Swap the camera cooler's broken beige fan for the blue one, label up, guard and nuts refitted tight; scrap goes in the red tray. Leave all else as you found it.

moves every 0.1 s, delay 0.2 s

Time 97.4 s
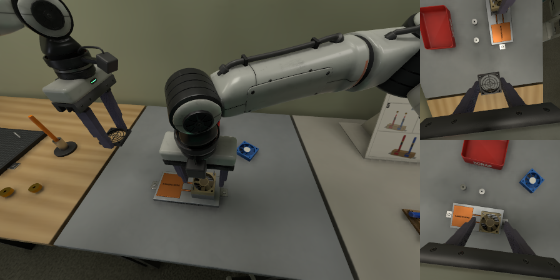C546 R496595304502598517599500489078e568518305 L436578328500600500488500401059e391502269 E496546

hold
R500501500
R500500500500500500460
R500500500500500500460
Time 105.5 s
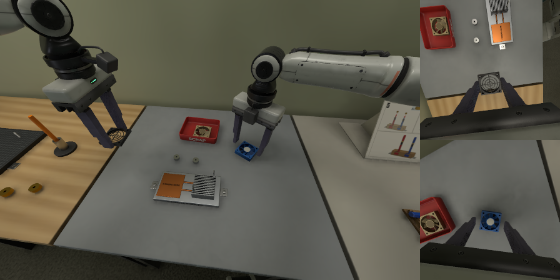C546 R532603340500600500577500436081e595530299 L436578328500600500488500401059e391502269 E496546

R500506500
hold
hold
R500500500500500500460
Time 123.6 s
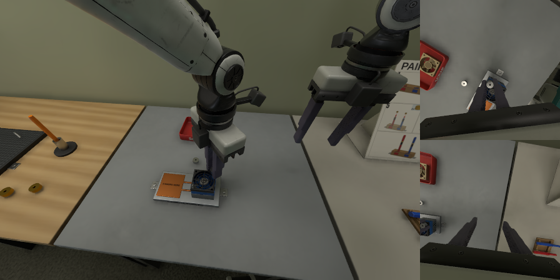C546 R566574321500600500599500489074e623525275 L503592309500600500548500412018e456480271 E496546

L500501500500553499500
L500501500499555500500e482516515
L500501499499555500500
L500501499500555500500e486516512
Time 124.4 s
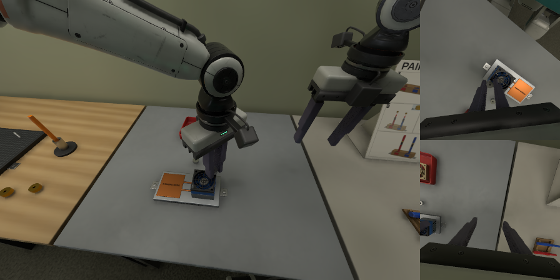C546 R567574321500600500599500489074e623525274 L503592309500600501415500447018e439493285 E496546

L500502500500555500500
L499501500500555500500e493515508
L499501500500554501500
L499501500500554501500e495514506
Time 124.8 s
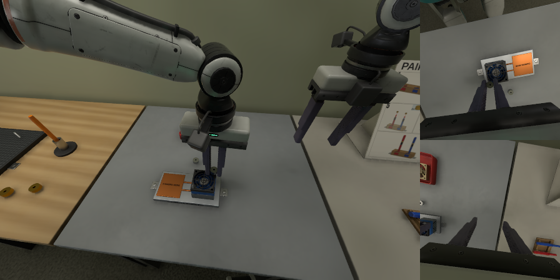C546 R566574321500600500599500489074e623525275 L503592309500600500403500526018e434500289 E496546

L500501500500554501500
L500502500500554501500e497512505
L500501500500554500500
L499501500500555500500e496511504
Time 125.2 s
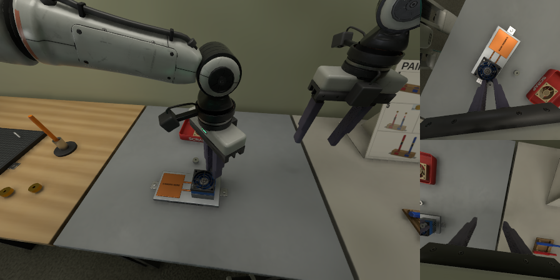C546 R567574321500600500599500489074e623525275 L503592309500600500453500588018e432506292 E496546

L500502500500555500500
L500502500500554500500
L500502500500554500500e499510503
L500502500500554500500
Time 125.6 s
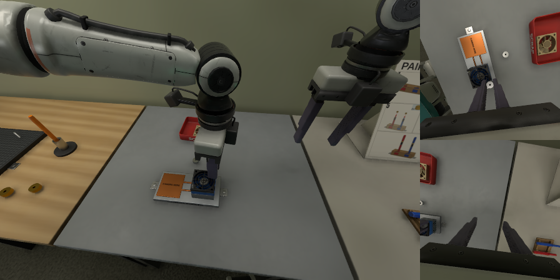C546 R566574321500600500599500489074e623525275 L503592309500600500523500597018e430511294 E496546

L500502500500554500500
L500502500500555500500e499509503
L500502500500555500500
L500502500500554500500
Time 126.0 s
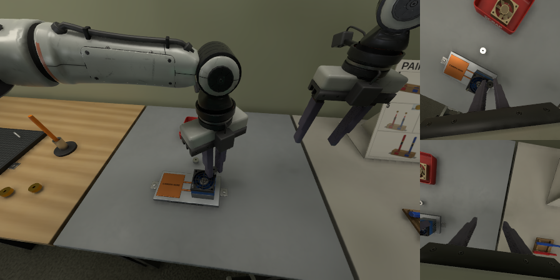C546 R567574321500600500599500489074e623525275 L503592309500600500586500550018e429516295 E496546

L500502500500554500500e499506501
L500502500500554500500
L500502500500554500500
L500502500500553500500e500509502
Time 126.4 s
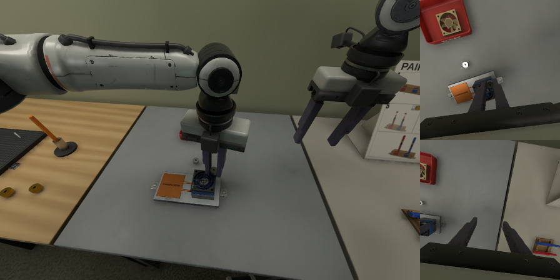C546 R567574321500600500599500489074e623525275 L503592309500600500592500462018e429519296 E496546

L500502500500546500500
L500502500500535500500
L500501500500519500500
L500501500500507500500
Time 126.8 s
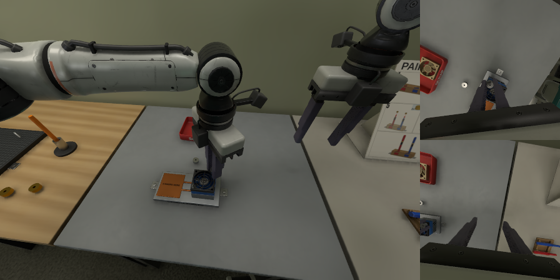C546 R567574321500600500599500489074e623525275 L503592309500600500540500408018e429523297 E496546

hold
hold
L500502500500499500510
hold
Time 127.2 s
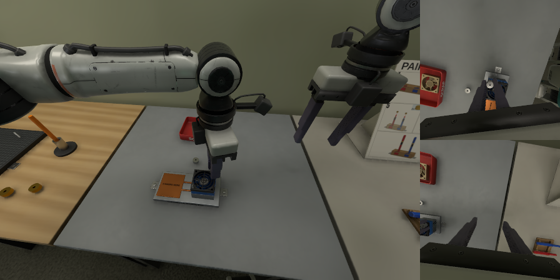C546 R567574321500600500599500489074e623525275 L503592309500600500523500403018e429524297 E496546

hold
hold
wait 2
L500499500500498500500
L500499500500486500500e500494499
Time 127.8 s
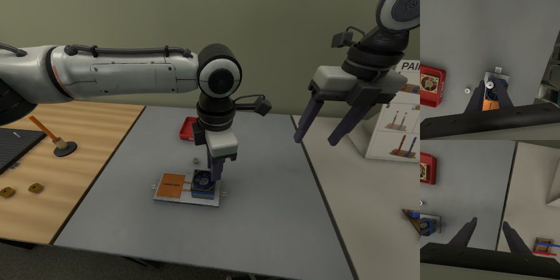C546 R567574321500600500599500489074e623525275 L503593309500600500523500403028e429524297 E496546

L500500500500472500500
L500500500500459500500
L500500500500450500500e499492498
L500500500500446500500
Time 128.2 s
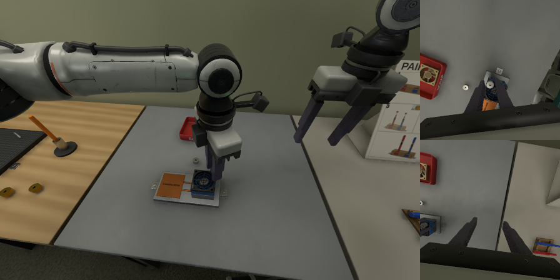C546 R566574321500600500599500489074e623525275 L503593309500600500537500407028e429522297 E496546

L500499500501446500500
L500500500500446500500e501492498
L500500500500445500500
L500499500500445500500
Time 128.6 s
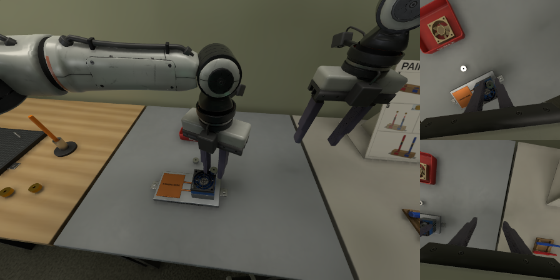C546 R567574321500600500599500489074e623525275 L503593309500600500590500457028e429520296 E496546

L500500499500446500500e502491498
L500500500500446500500
L500500500500446500500e502489497
L500500500500445500500
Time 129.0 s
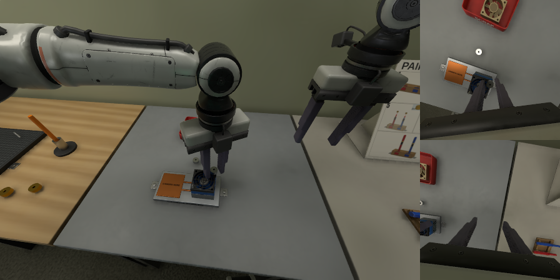C546 R567574321500600500599500489074e623525275 L503592309500600500589500546028e430516295 E496546

L500499500500445500500e503488496
L500500500500446500500
L500500500500446500500e504488496
L500500500500445500500
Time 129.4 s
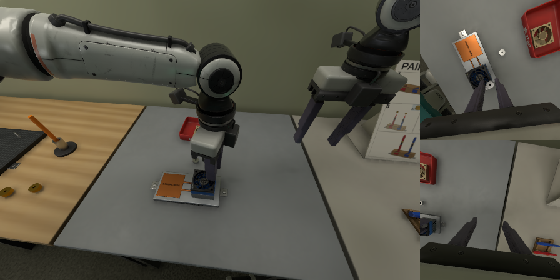C546 R567574321500600500599500489074e623525275 L503592309500600500527500596028e430511294 E496546

L500500500500445500500e504487495
L500500500500446500500
L500499500500446500500e505486494
L500500500500445500500
